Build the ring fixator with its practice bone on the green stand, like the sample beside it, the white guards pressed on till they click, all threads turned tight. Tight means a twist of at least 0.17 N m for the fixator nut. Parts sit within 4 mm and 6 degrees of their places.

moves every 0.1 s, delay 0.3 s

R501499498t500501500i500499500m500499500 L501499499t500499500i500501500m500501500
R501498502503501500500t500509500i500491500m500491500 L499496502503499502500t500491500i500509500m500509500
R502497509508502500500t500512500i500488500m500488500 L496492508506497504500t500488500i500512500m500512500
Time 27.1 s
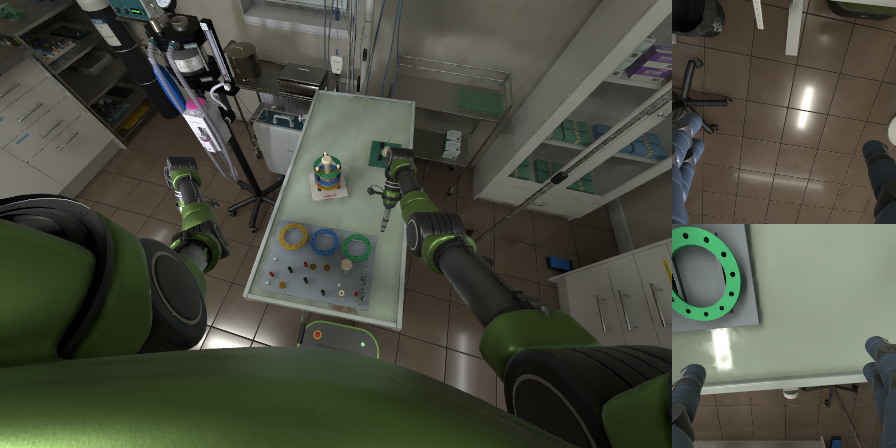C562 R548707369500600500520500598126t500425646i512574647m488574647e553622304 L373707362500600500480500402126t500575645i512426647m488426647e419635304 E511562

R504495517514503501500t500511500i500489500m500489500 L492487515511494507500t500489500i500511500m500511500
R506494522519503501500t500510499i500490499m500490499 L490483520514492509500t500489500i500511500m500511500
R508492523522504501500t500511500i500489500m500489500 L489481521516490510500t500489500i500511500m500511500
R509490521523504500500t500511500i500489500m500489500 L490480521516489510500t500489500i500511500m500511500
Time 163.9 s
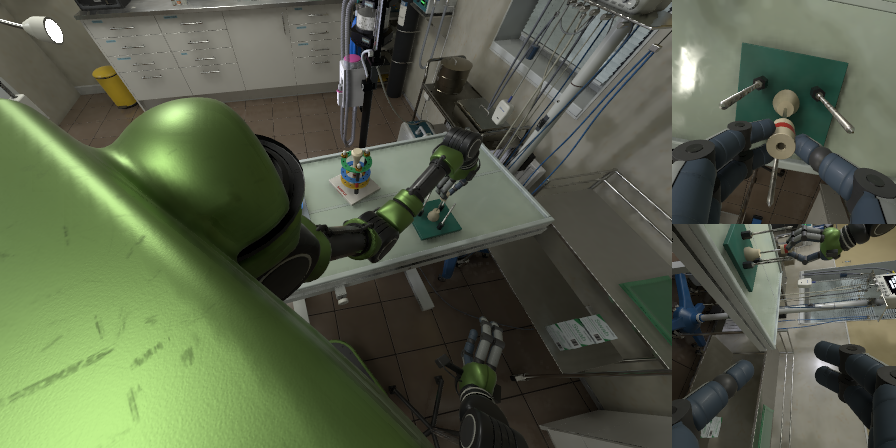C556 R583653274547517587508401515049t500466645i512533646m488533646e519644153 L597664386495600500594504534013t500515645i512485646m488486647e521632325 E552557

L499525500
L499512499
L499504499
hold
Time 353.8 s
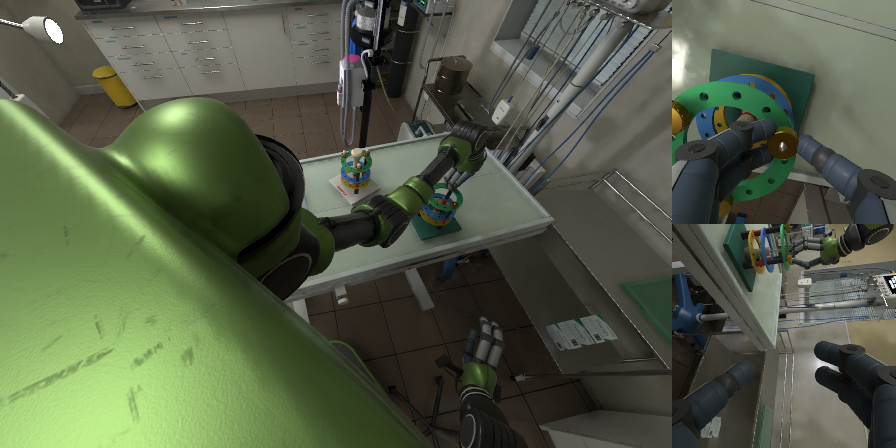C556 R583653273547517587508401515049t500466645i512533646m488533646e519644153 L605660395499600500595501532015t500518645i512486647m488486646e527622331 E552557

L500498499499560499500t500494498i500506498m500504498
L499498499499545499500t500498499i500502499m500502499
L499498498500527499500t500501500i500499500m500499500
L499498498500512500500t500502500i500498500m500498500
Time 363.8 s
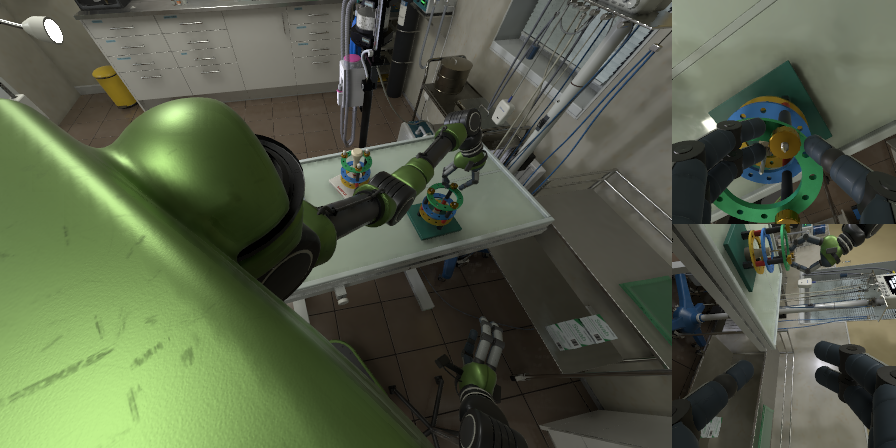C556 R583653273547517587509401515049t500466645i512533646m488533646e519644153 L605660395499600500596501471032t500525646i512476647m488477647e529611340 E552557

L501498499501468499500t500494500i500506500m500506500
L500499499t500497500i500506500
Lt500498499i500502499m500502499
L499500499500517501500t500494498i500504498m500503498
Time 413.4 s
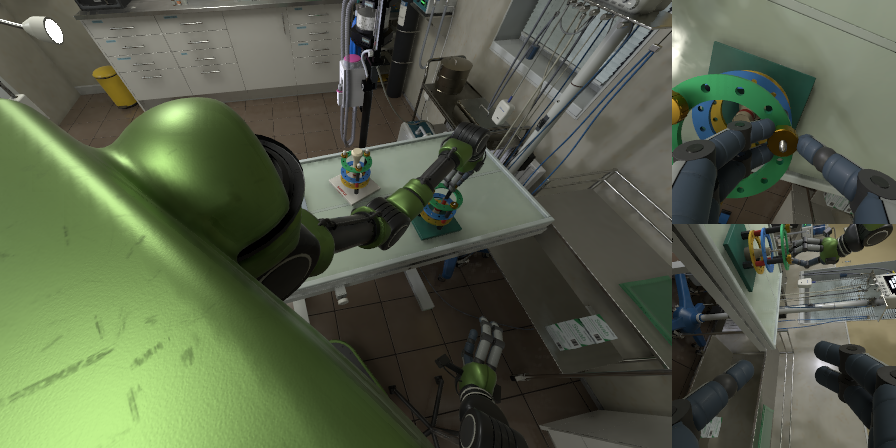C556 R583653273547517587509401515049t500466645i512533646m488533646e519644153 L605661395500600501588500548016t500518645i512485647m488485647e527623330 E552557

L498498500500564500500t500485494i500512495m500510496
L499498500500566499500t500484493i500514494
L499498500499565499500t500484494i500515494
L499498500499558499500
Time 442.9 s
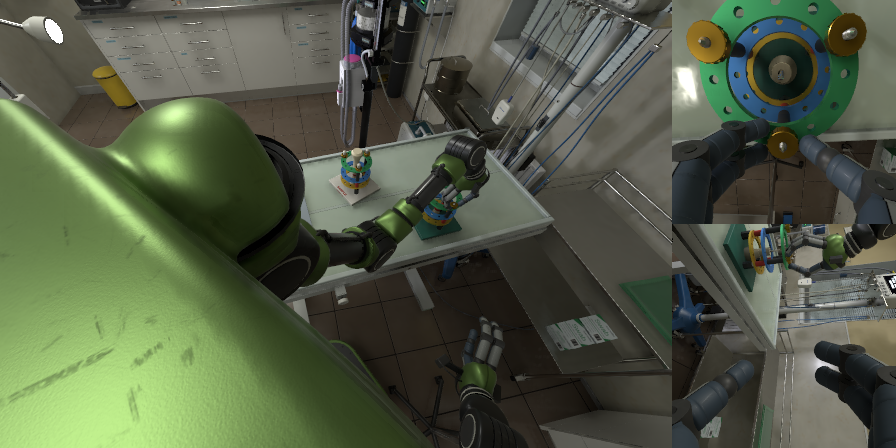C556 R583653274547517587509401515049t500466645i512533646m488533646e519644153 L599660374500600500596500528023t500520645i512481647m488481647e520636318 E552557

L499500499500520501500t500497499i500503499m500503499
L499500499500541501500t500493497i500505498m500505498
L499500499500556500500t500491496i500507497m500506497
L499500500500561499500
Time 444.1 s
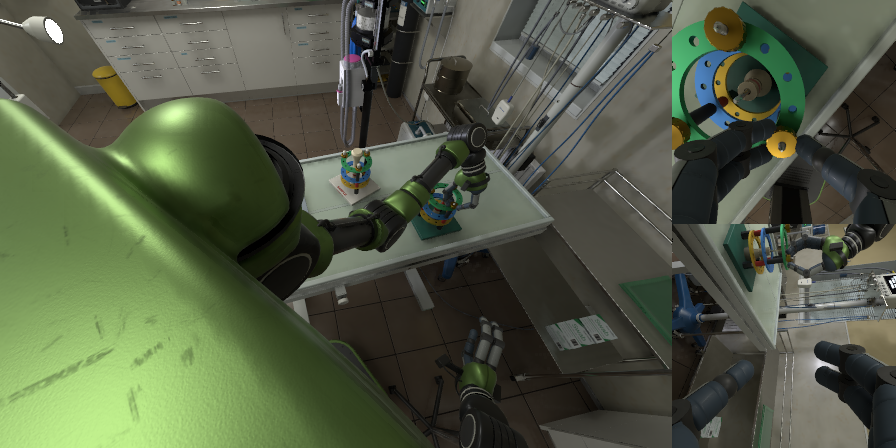C556 R583653274547517587508401515049t500466645i512533646m488533646e519644153 L599660374500600500557500418016t500517645i512485647m488484646e528621331 E552557

L500499500500480500500t500504500i500496500m500496500
L500499500500459500500t500506500i500493500m500494500
L499499499500445500500t500504500
L499499499500440500500
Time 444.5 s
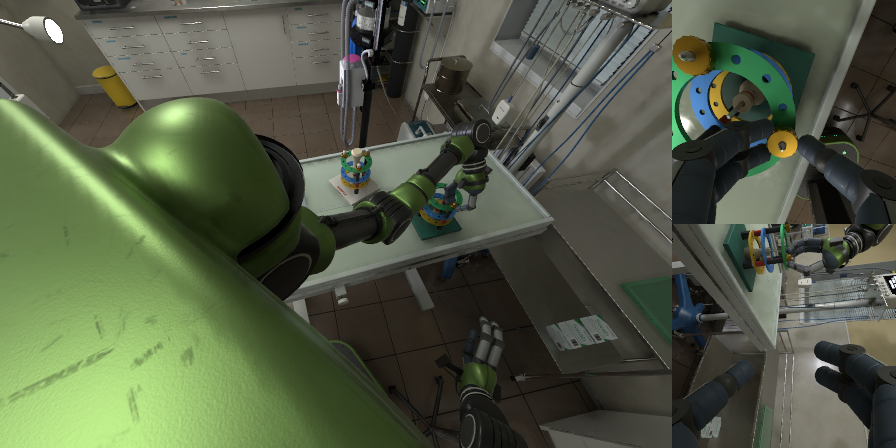C556 R583653273547517587508401515049t500466645i512533646m488533646e519644153 L599660373500600500544500410020t500520645i512483647m488482647e529620332 E552557

L499499499501439500500
L500499499501438500500t500497501i500505500m500504500
L500499499501438499500t500496501m500505500
L500499498500441499500t500496500
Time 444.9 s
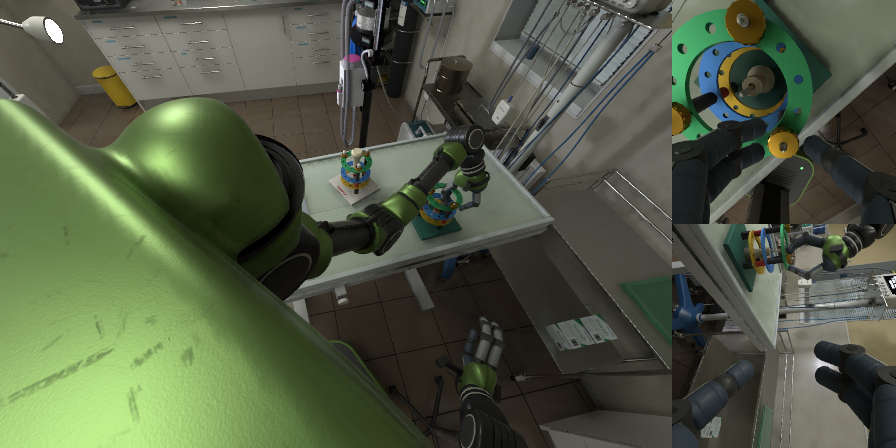C556 R583653273547517587508401515049t500466645i512533646m488533646e519644153 L599660374499600500590501456031t500525645i512476647m488476647e522630325 E552557

L500499499500457499500t500494500i500506500m500505500
L500499499501474499500t500494500i500505500m500505500
L499499499501489500500i500505500m500505500
L499500499500500500500t500500499i500501500m500502500
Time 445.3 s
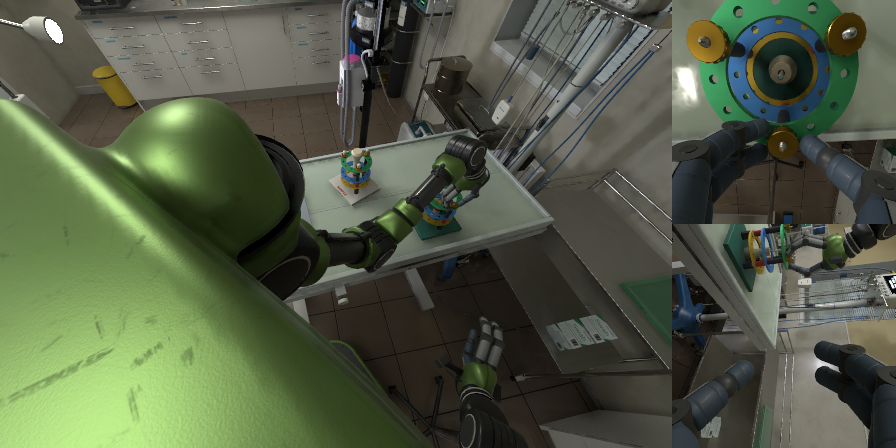C556 R583653274547517587509401515049t500466645i512533646m488533646e519644153 L599660374499600500598501520024t500522646i512481647m488480647e520635320 E552557

L499500499500520501500t500496498i500503499m500502499
L499500499500541500500t500492497i500505498m500504498
L499500499500555500500t500490497i500508497m500506498
L499499500500561500500
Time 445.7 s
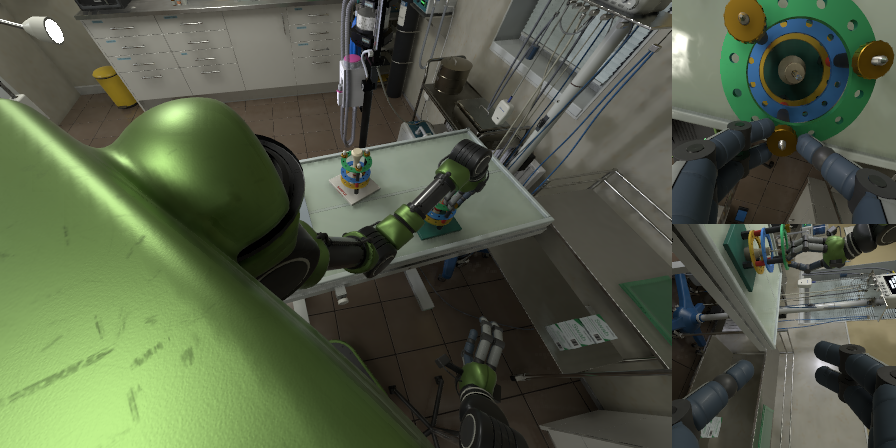C556 R583653274547517587509401515049t500466645i512533646m488533646e519644153 L600660374500600500592500539019t500519646i512484647m488483647e520636318 E552557

L499499500499562500500t500491497
L499499500499562499500
L499499499499562499500
L499499499499559499500t500493498i500506498m500504499
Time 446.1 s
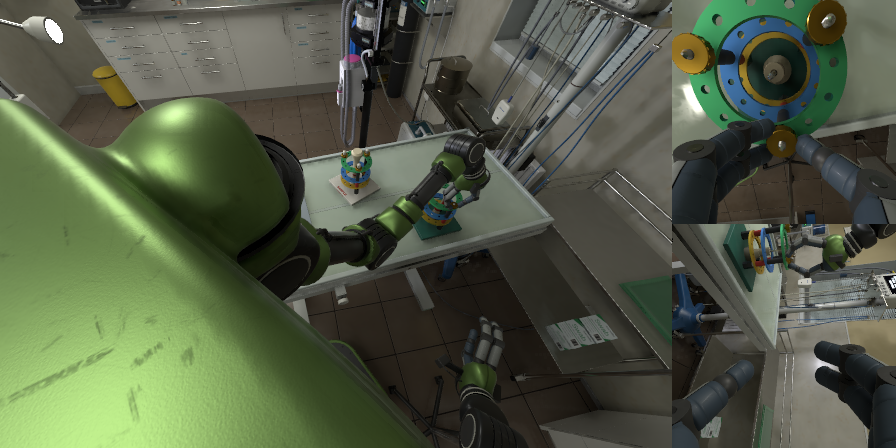C556 R583653274547517587509401515049t500466645i512533646m488533646e519644153 L600660374499600501599501486016t500518645i512484647m488484646e521633322 E552557

L499499499499544500500t500498499i500502499m500501499
L499499500499526500500t500501500i500499500m500499500
L499499500500511500500t500502500i500498500m500498500
L499499500500500500500t500503500i500497500m500497500
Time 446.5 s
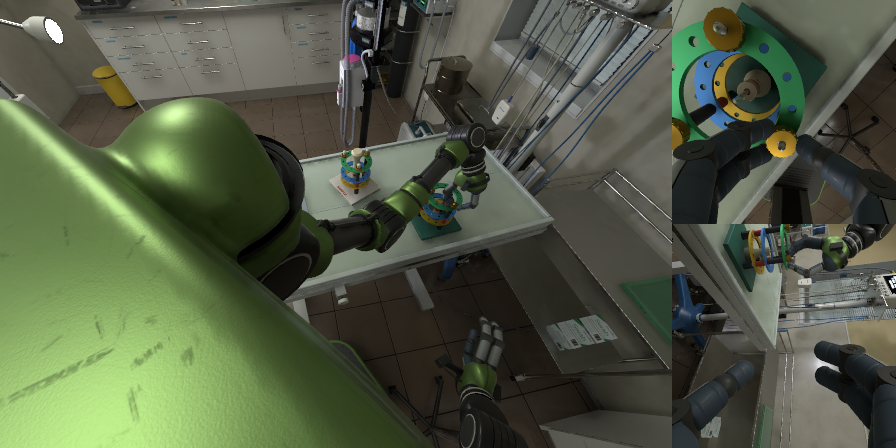C556 R583653274547517587508401515049t500466645i512533646m488533646e519644153 L599660373500600501563501422016t500518645i512484647m488484647e526624330 E552557

L499499500501480500500t500504500i500496500m500495500
L499499500501459500500t500506500i500494500m500494500
L499499499500444500500t500504500
L499499498500439500500
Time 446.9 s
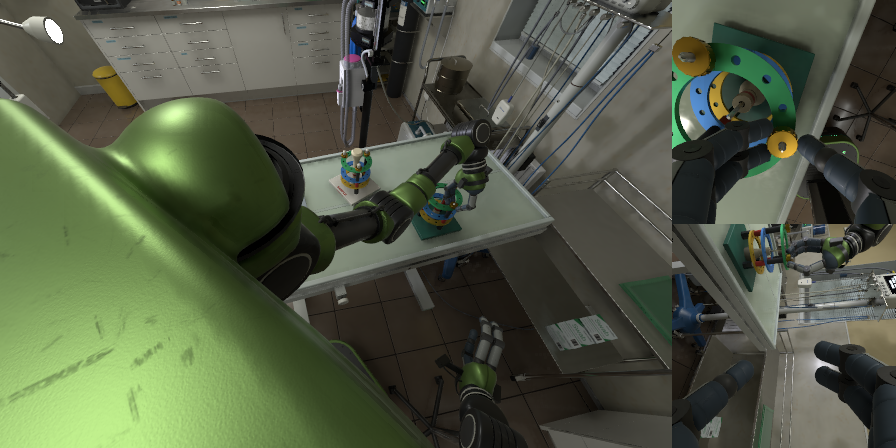C556 R583653273547517587509401515049t500466645i512533646m488533646e519644153 L599660373500600500544500410021t500520645i512482647m488482647e529620332 E552557

L500499498500439499500
L500499499501439499500t500496500i500505500m500504500
L500499499501439499500t500495500i500506500m500505500
L500499499500441499500t500495500
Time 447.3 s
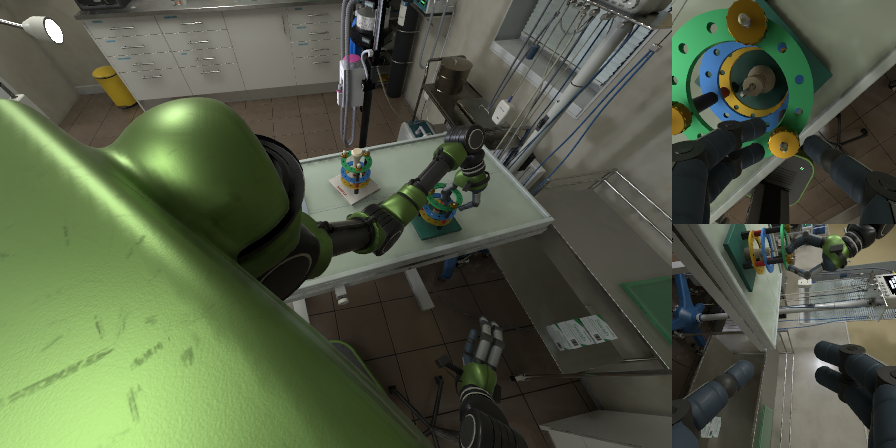C556 R583653273547517587508401515049t500466645i512533646m488533646e519644153 L599660374499600500590501456031t500525645i512477647m488477647e522631325 E552557

L500499499500456499500t500495500i500506500m500505500
L500499499500474500500t500495500i500506500m500505500
L499499499501489500500t500495500i500506500m500505500
L499500499501500500500t500500499i500501499m500505500
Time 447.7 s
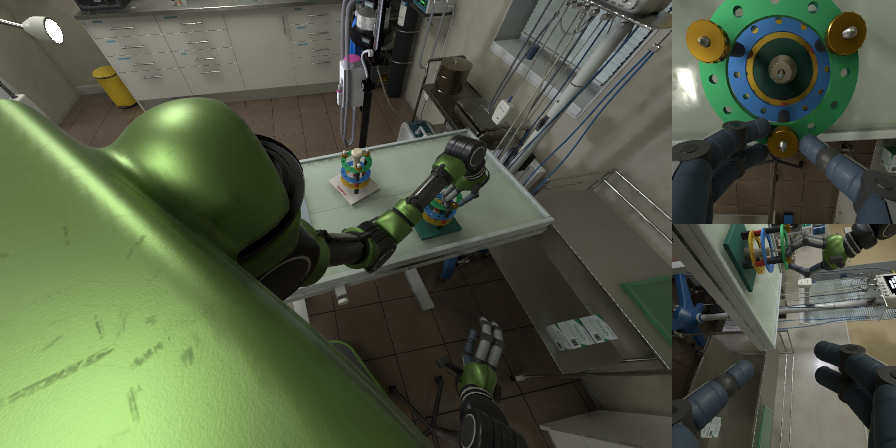C556 R583653274547517587509401515049t500466645i512533646m488533646e519644153 L599660374500600500596500527022t500520645i512482647m488481647e520636318 E552557

L499500499500520500500t500497499i500504498m500501499
L499500499500541501500t500494498i500506498m500503499
L499499500500556500500t500490497i500508497m500504498
L499499500500561500500
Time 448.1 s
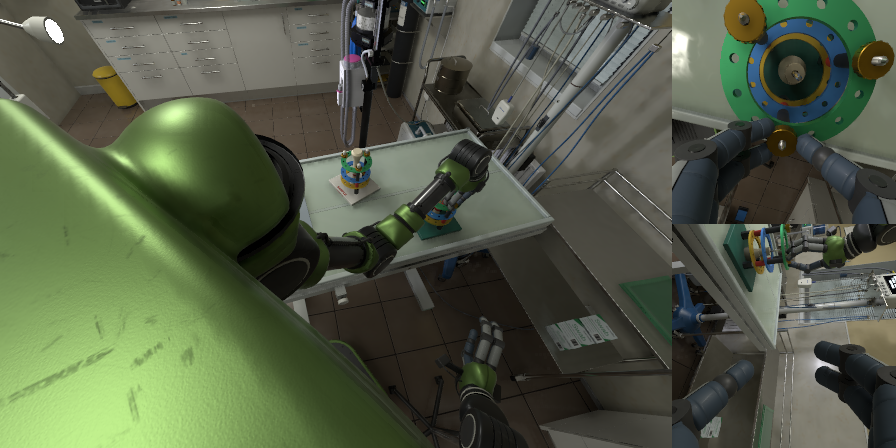C556 R583653274547517587509401515049t500466645i512533646m488533646e519644153 L600660374500600500591500541018t500518646i512484648m488484647e520636317 E552557

L499499499499562499500m500505498
L499499499499562500500i500508498
L499499499499562500500
L499498500499558500500t500494498i500506499m500504499
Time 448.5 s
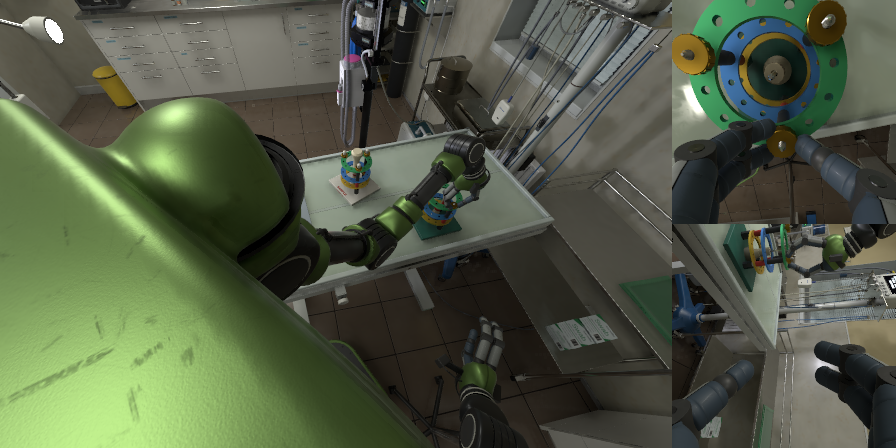C556 R583653274547517587509401515049t500466645i512533646m488533646e519644153 L599660374499600501597501476015t500517645i512485647m488485646e522631324 E552557

L499498500499543499500t500498499i500502499m500501499
L500498499499526499500t500501500i500499500m500499500
Lt500502500i500498499m500498500
L499499499500504500500t500503500i500496500m500496500
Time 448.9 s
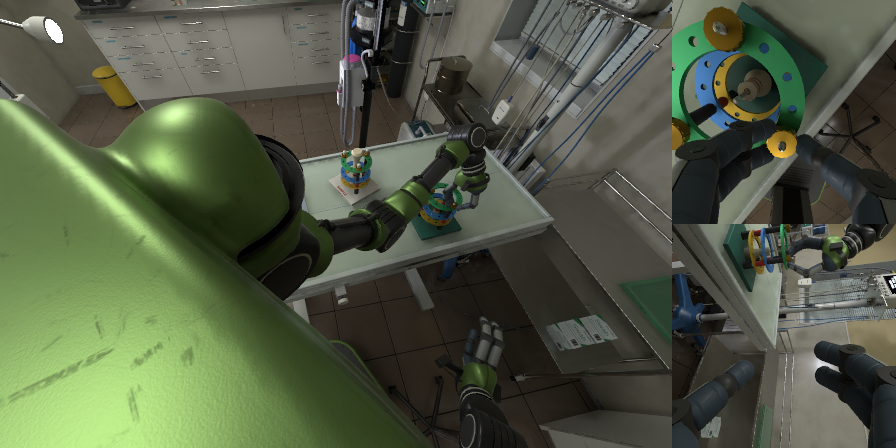C556 R583653274547517587508401515049t500466645i512533646m488533646e519644153 L599660374499600500557501418015t500517645i512485647m488485646e528621331 E552557

Lt500504500i500496500m500496500
Lt500506500i500492500m500492500
Li500494500m500494500
hold
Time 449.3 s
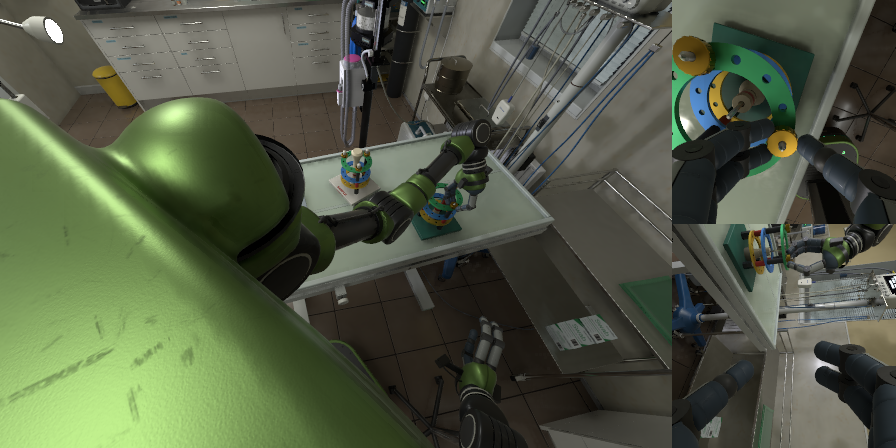C556 R583653273547517587508401515049t500466645i512533646m488533646e519644153 L599660373500600500543500410019t500519645i512483647m488483646e529620332 E552557

L499499500500496500500
L499499500501479500500
L499499500501459500500
L499499499500445500500
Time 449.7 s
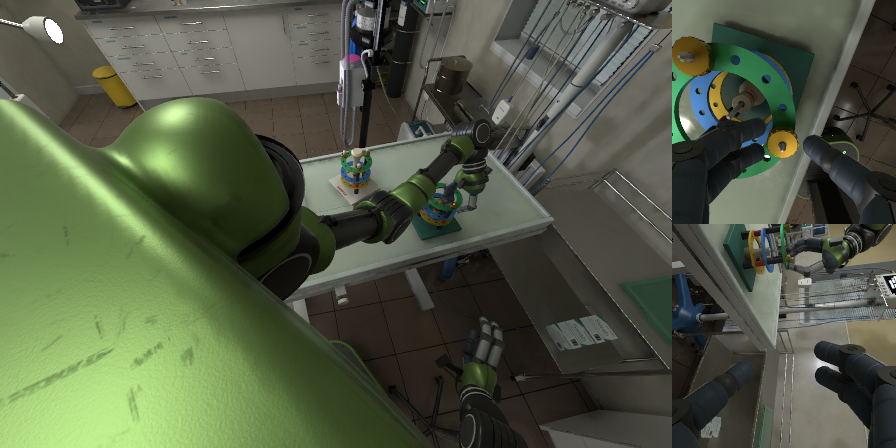C556 R583653273547517587509401515049t500466645i512533646m488533646e519644153 L599660373500600500543500410032t500525645i512476647m488476646e529620332 E552557

L499499498500440499500
L500499498500439499500
L500499499500438500500t500496500i500505500m500503500
L500499499500438500500t500495500i500506500m500504500
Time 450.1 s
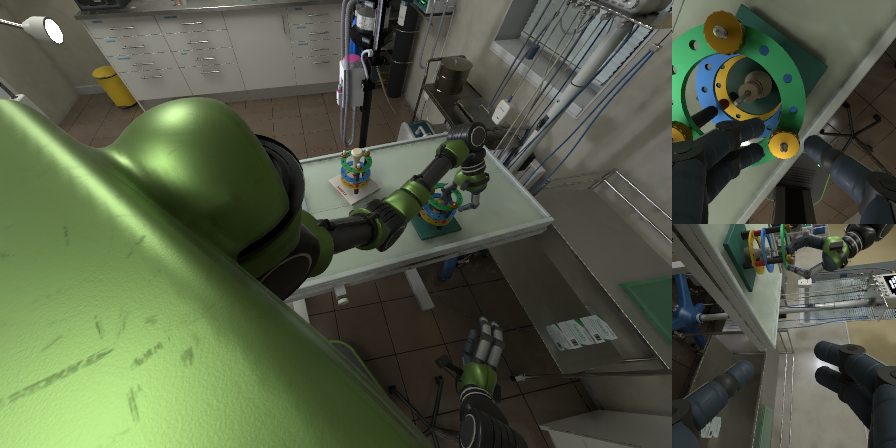C556 R583653273547517587508401515049t500466645i512533646m488533646e519644153 L599660374499600500580501440032t500525645i512476647m488476646e523628327 E552557

L500499499501442499500t500495500
L500499499501457499500t500495500i500506499m500504500
L500499499501474499500t500495500i500506499m500504500
Lt500495500i500506500m500504500
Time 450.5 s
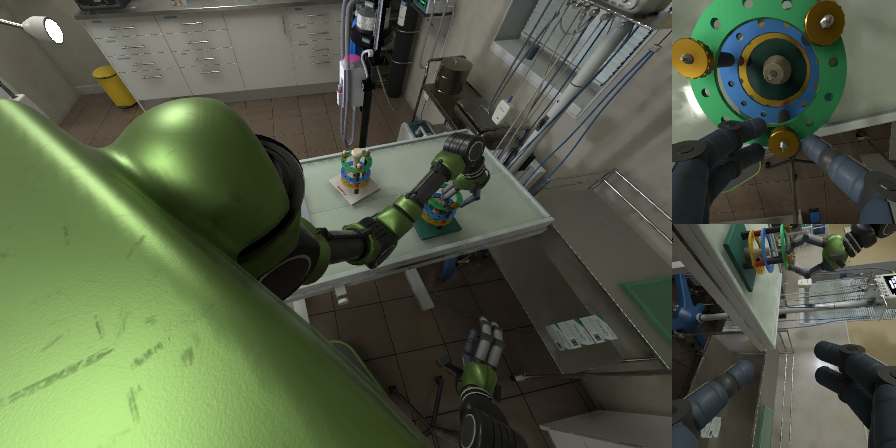C556 R583653274547517587508401515049t500466645i512533646m488533646e519644153 L599660374499600500599501511026t500522645i512480647m488479646e520635320 E552557

L499500499500500500500t500498500i500502500m500504500
L499500499500520501500t500501500i500499500m500504500
L499500499500541501500m500501500
L499500499500555500500t500495499i500504499
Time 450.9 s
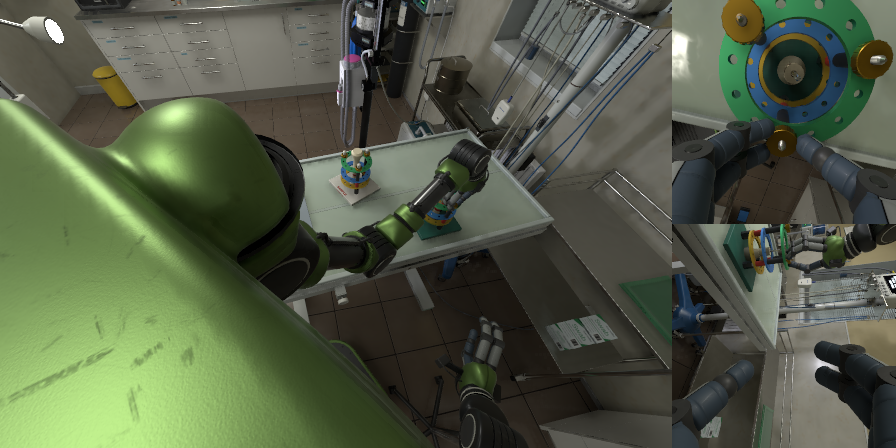C556 R583653274547517587509401515049t500466645i512533646m488533646e519644153 L600660374500600500591500541017t500518646i512484647m488483646e520636317 E552557

L499499500499561499500t500490497i500507498m500502499
L499499500499562499500t500488496i500509497m500504498
L499499500499562500500i500509497m500505498
L499498499500562500500
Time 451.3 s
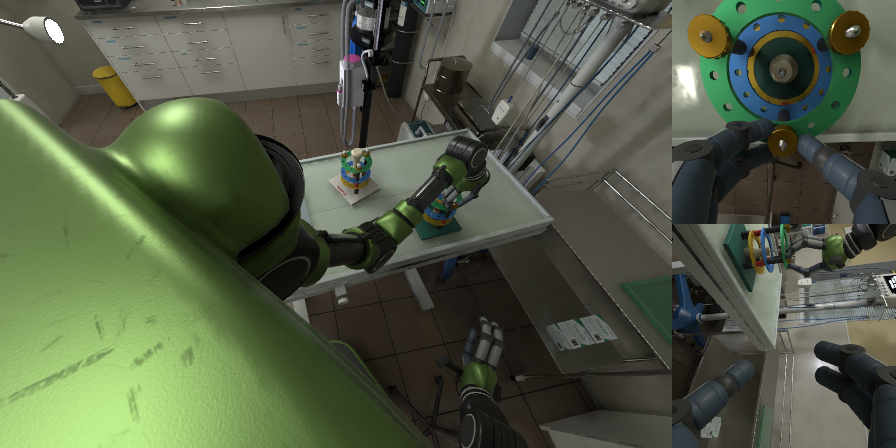C556 R583653274547517587509401515049t500466645i512533646m488533646e519644153 L599660374499600501600501504019t500519646i512483647m488484647e520634321 E552557

L499498499500559500500t500493498i500506499m500504499
L499498499499544499500t500498500i500502500m500501500
L499498499499526499500t500501500i500499500m500499500
Lt500502500i500498500m500498500
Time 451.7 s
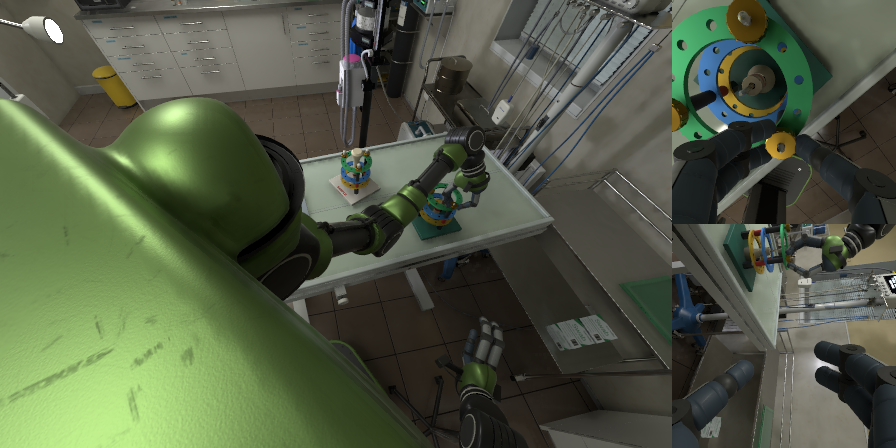C556 R583653273547517587509401515049t500466645i512533646m488533646e519644153 L599660373499600501569501428015t500516645i512485646m488484646e526624330 E552557

L499499500500500500500t500503500i500497500m500496500
L499499500500480501500t500504500i500496500m500495500
L499499500500459501500t500507499i500493499m500493500
L499499499500444500500m500496500
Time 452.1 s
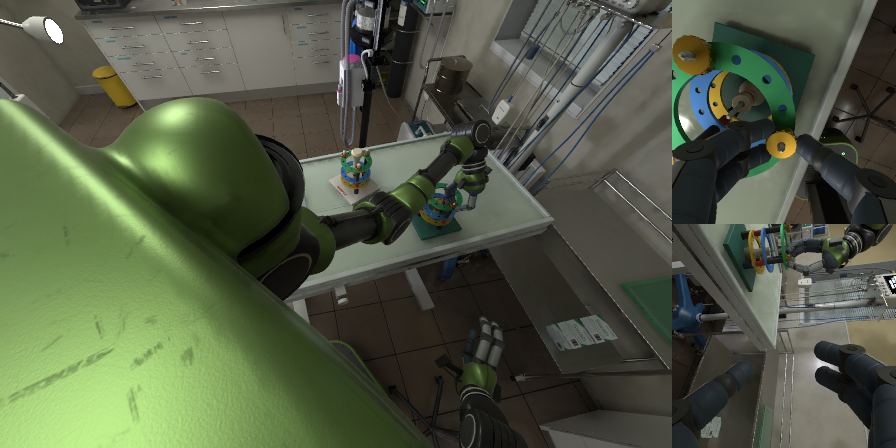C556 R583653273547517587509401515049t500466645i512533646m488533646e519644153 L599660373500600500544500410018t500518646i512483647m488483646e528620332 E552557

L499499499500439499500t500504500i500496500
L499499499501439499500
L500499499501439500500t500497500i500504500m500504500
L500499498501439500500t500495500i500505500
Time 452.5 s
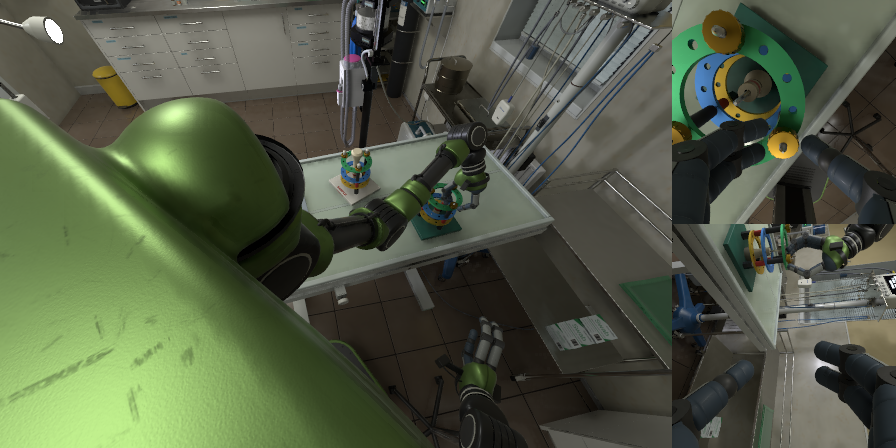C556 R583653273547517587509401515049t500466645i512533646m488533646e519644153 L599660374499600500580501440031t500525645i512477646m488477646e523628327 E552557

L500499498500442499500t500495500i500505500m500504500
L500499499501456499500t500495500i500505500m500505500
L500499499501474499500t500495500i500505500
L499499499500489500500t500495500i500505500m500504500
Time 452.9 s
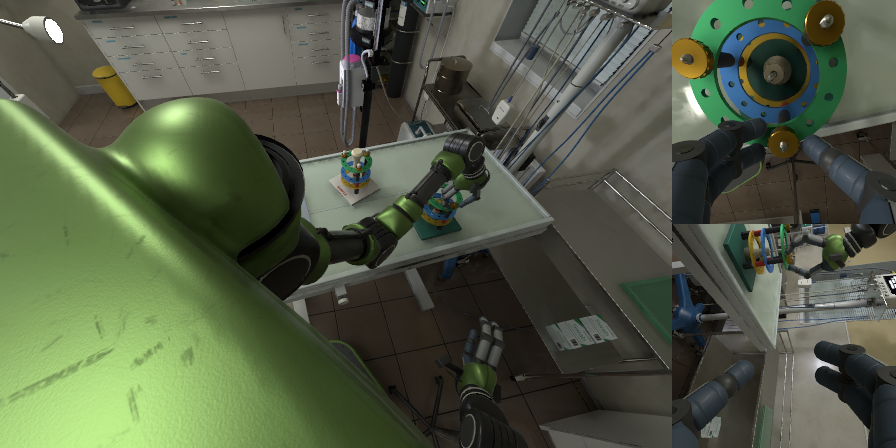C556 R583653274547517587508401515049t500466645i512533646m488533646e519644153 L599660374499600500599501511026t500522645i512480647m488479646e520635319 E552557

L499500499500500500500t500495500i500502500m500505500
L499500499500520500500t500501500i500499500
L499500499500541500500t500498499i500502499m500501500
L499500499500555500500t500495498i500505498m500502499
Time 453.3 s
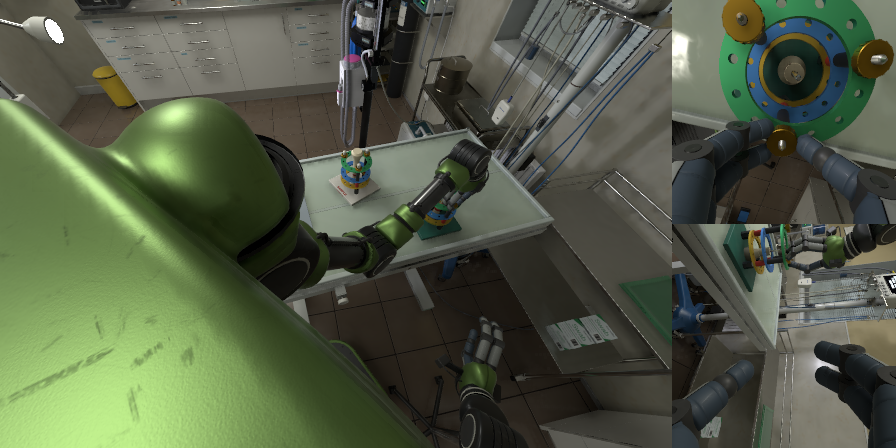C556 R583653274547517587509401515049t500466645i512533646m488533646e519644153 L599660374500600500591500541017t500518646i512484647m488484646e520636318 E552557

L499499500500561500500t500490497i500508498m500503499
L499499500500562500500t500489496i500509497m500505498
L499499500499562500500
L499499500499562500500t500491497
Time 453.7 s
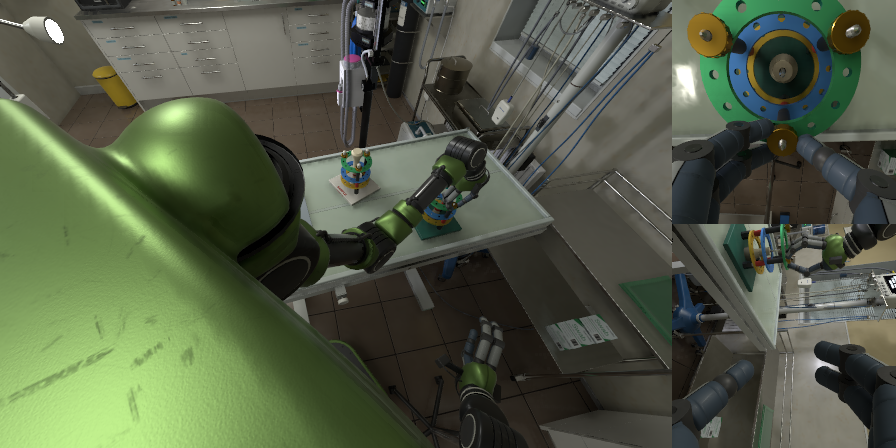C556 R583653274547517587509401515049t500466645i512533646m488533646e519644153 L599660374499600500600501504017t500518646i512483647m488485647e520635321 E552557

L499498500499559499500t500494498i500506498m500504499
L500498500499544499500t500498500i500502500m500501500
L500498499499526500500t500501500i500499500m500499500
L500498499499511500500t500502500i500498500m500498500
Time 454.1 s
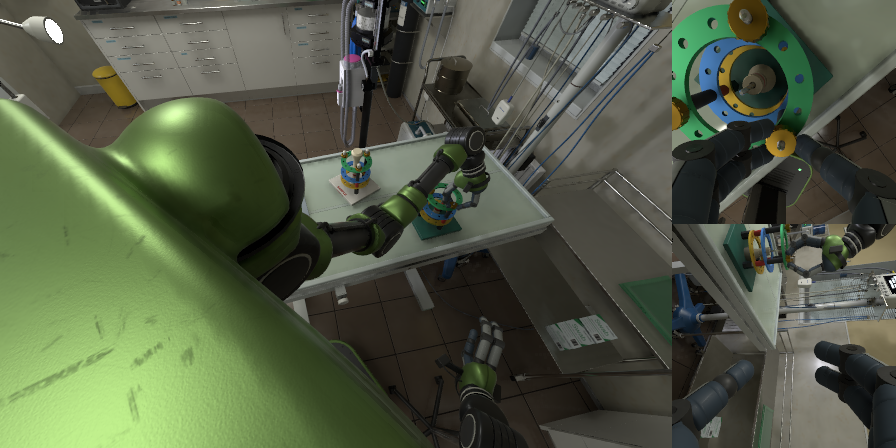C556 R584653274547517587508401515049t500466645i512533646m488533646e519644153 L599660374499600501570501428015t500516645i512484647m488485646e526624330 E552557

L499499500500501500500t500503500i500497500m500496500
L499499500500480500500t500504500i500496500m500495500
L499499500500459501500t500506500i500494500m500492500
L499499499500444500500
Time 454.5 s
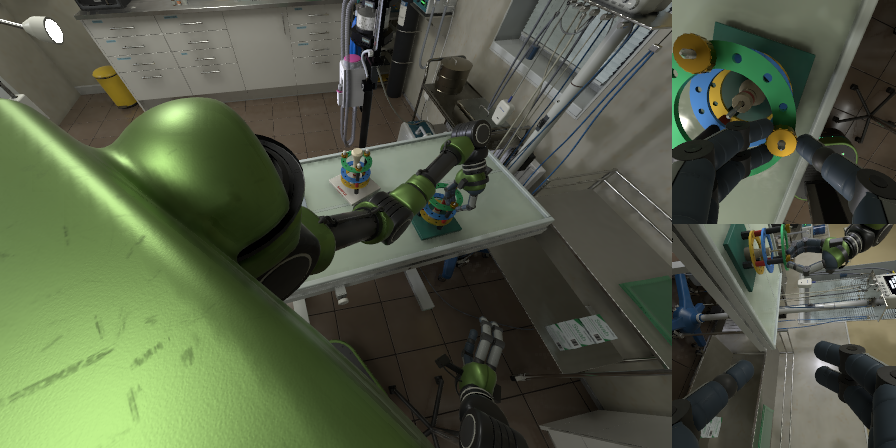C556 R583653273547517587508401515049t500466645i512533646m488533646e519644153 L600660373500600500544500410019t500519646i512482647m488484647e529620332 E552557

L499499499500440500500m500496500
L499499499501439499500m500499500
L499499499501439500500t500495500i500505500m500505500
L499500499501438500500i500506500
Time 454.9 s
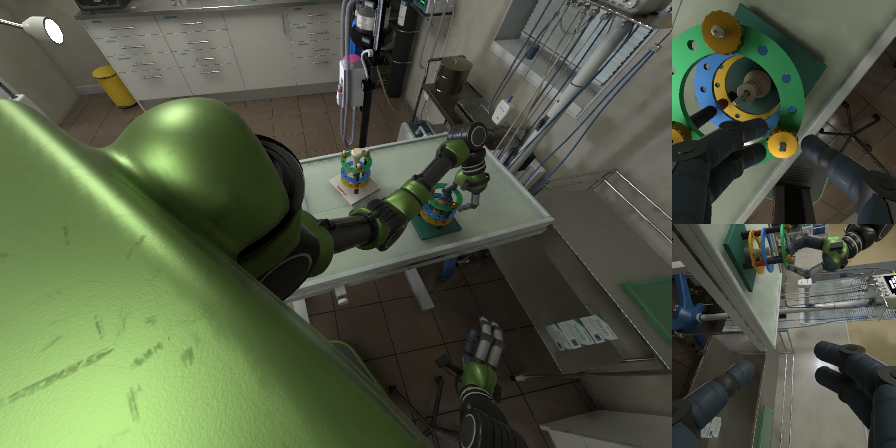C556 R583653273547517587509401515049t500466645i512533646m488533646e519644153 L599660374499600500580501441031t500524646i512477647m488476647e523628327 E552557

L500499499500442499500t500494500m500505500
L500499499500457499500t500494500i500506500m500505500
L500499499500474499500t500499500i500506500m500505500
Li500506500m500505500
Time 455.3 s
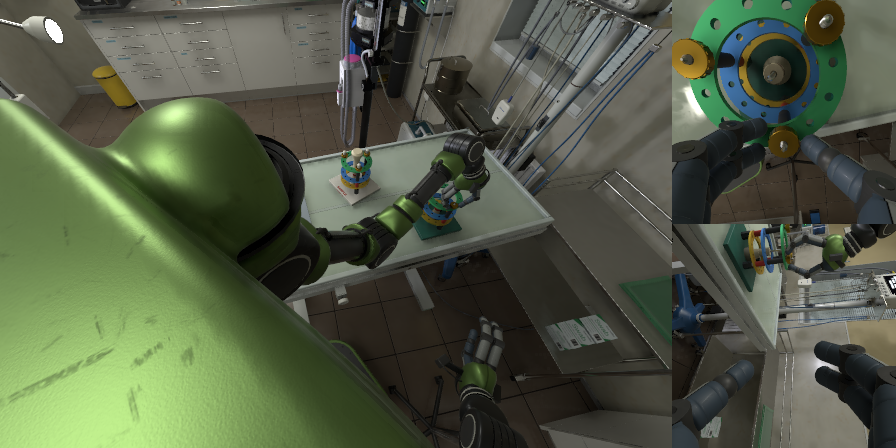C556 R583653274547517587508401515049t500466645i512533646m488533646e519644153 L599660374499600500600501502026t500522646i512479647m488479647e520634321 E552557

L499500499501500500500i500501500m500502500
L499500499501520500500t500494498i500502499m500502499
L499500499500541500500t500490497i500504498m500503498
L499499499500555500500t500488496i500507497m500505498
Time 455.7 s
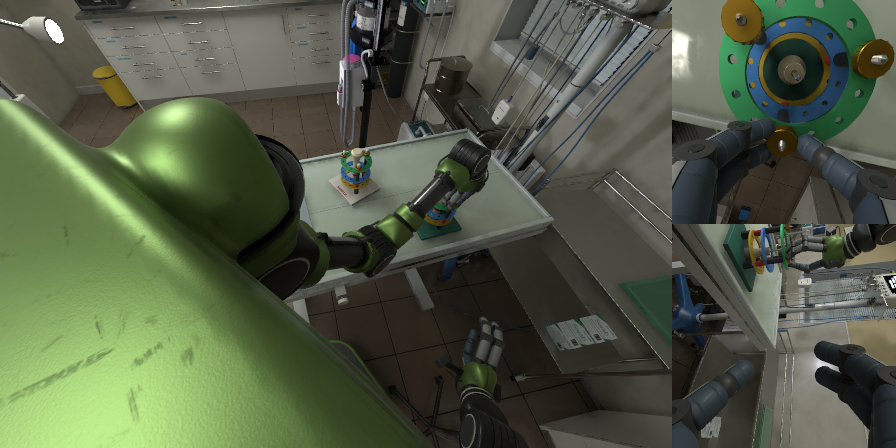C556 R583653274547517587509401515049t500466645i512533646m488533646e519644153 L599660374500600500591500541019t500520646i512485648m488484647e520636318 E552557

L499499500500561500500t500490497
L499499499500562500500m500506498
L499499499499562500500
L499499499499562500500
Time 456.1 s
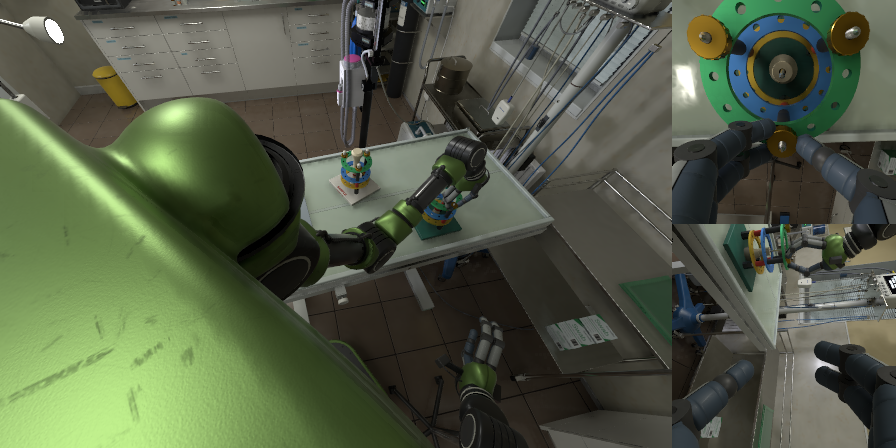C556 R583653274547517587509401515049t500466645i512533646m488533646e519644153 L599660374499600501600501495016t500517645i512485647m488484646e520633322 E552557

L499498500499559500500t500493498i500505498m500505499
L499498500499543499500t500498499i500502499m500502499
L500498499499526499500t500501500i500499500m500499500
Lt500502500i500498500m500498500
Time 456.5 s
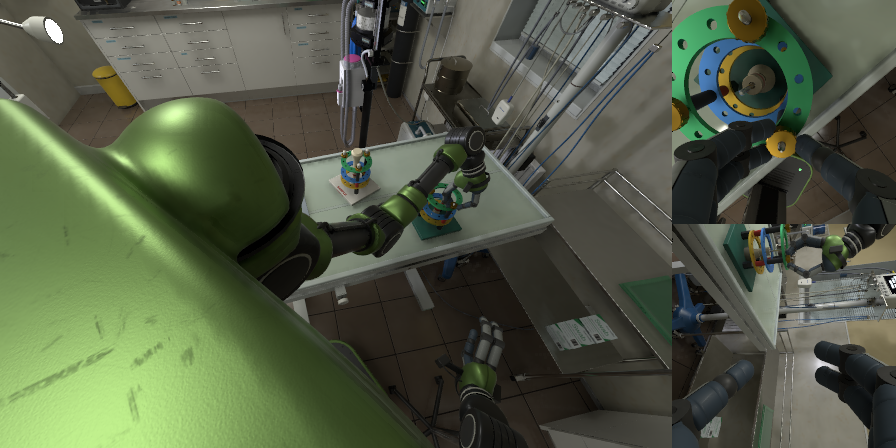C556 R583653274547517587508401515049t500466645i512533646m488533646e519644153 L599660373499600501576501435016t500517645i512485647m488484646e525627328 E552557

L499499499500504500500t500503500i500497500m500496500
L499499500t500504500i500496500m500496500
Lt500506500i500493500m500494500
Lm500496500
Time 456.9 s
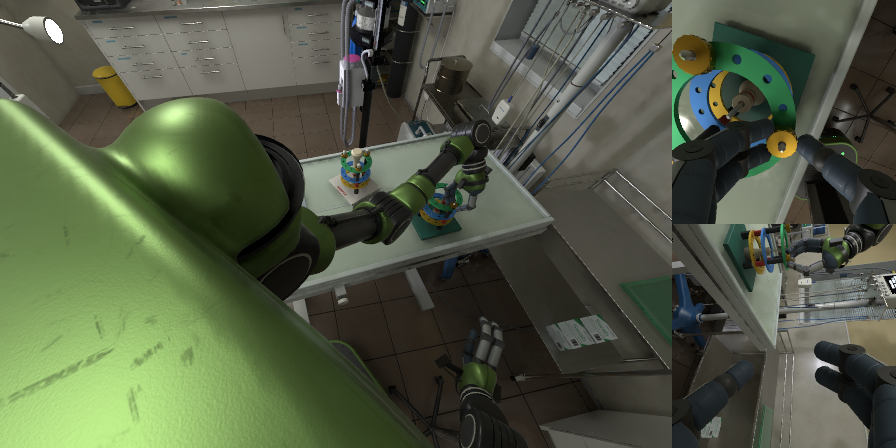C556 R583653273547517587508401515049t500466645i512533646m488533646e519644153 L599660373500600500543500410020t500519646i512483647m488482647e529620332 E552557

Lt500503500
L499499499500496500500
L499499499500479500500
L499500499500459500500
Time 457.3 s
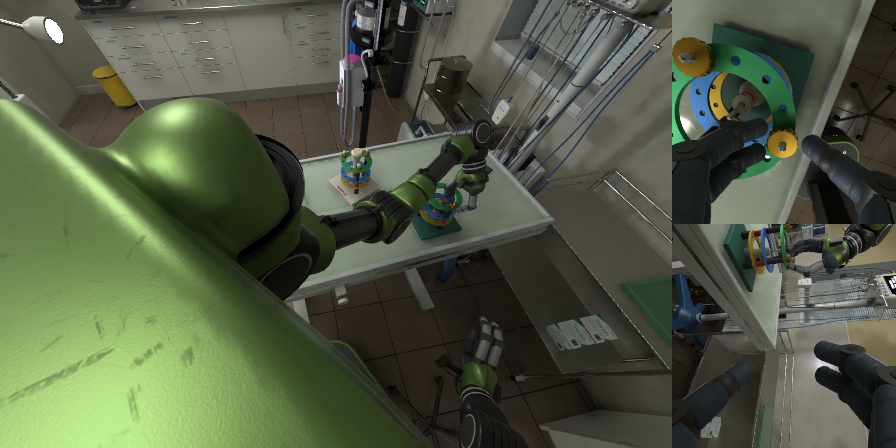C556 R583653273547517587508401515049t500466645i512533646m488533646e519644153 L599660374500600500543500410030t500524646i512477647m488477647e529620332 E552557

L499499499500445500500
L499499499500440500500
L499499499501439500500
L500499499501438500500t500495500i500505500m500504500
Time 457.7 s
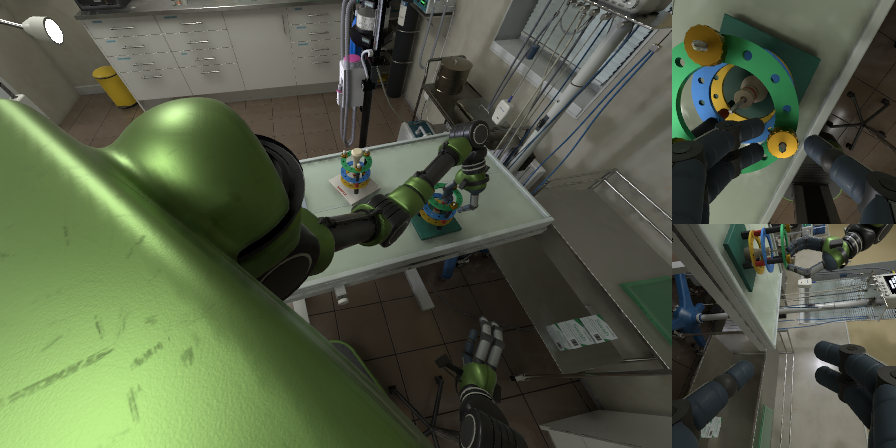C556 R583653273547517587509401515049t500466645i512533646m488533646e519644153 L599660374500600500568500427032t500525646i512476647m488476647e525626329 E552557

L500499499501438499500i500506500m500505500
L500499498500442499500t500495500m500505500
L500499499500457499500t500494500i500506500m500505500
L500499499500474499500t500495500i500506500m500505500
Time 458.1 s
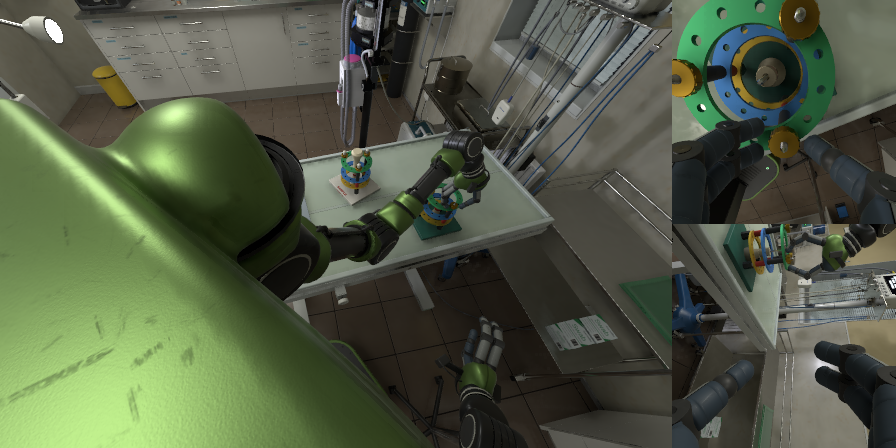C556 R583653274547517587508401515049t500466645i512533646m488533646e519644153 L599660374499600500600501493029t500523646i512477647m488478647e520634321 E552557

L499500499501489500500t500494500i500506500m500505500
L499500499501500500500t500500499i500501499m500502500
L499500499500520501500t500496498i500504498m500502499
L499500499500541501500t500492497i500506497m500504498
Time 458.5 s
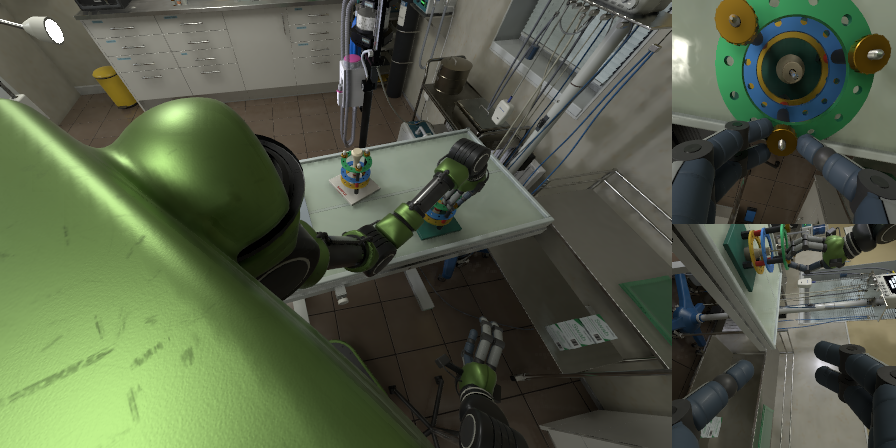C556 R583653274547517587509401515049t500466645i512533646m488533646e519644153 L600660374500600500592500539019t500518646i512483647m488483647e520636318 E552557

L499500499500555500500t500489496i500508497m500506497
L499499500500561499500m500505498
L499499499499562499500
L499498500499562500500t500492497i500508498
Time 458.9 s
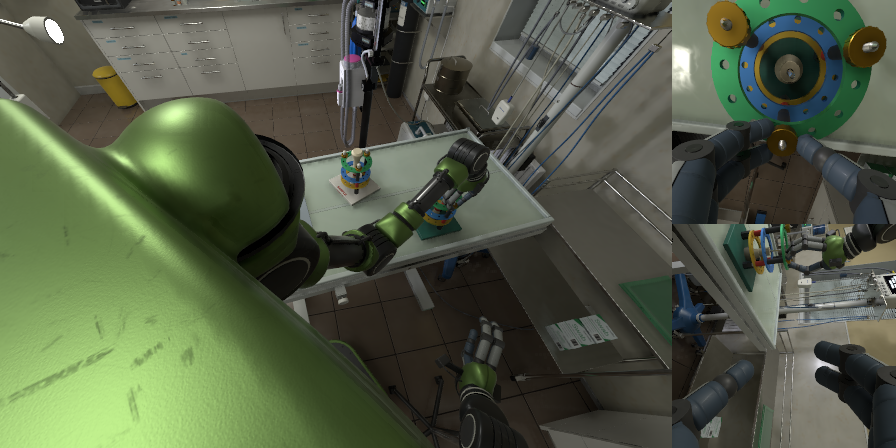C556 R583653274547517587509401515049t500466645i512533646m488533646e519644153 L600660374499600500599501513016t500517645i512484647m488485646e520634321 E552557

L499498499499562500500
L499498500499559500500t500494498i500506498m500503499
L499498499499544499500t500498499i500502499m500501499
L499498499499526499500t500501500i500499500m500499500
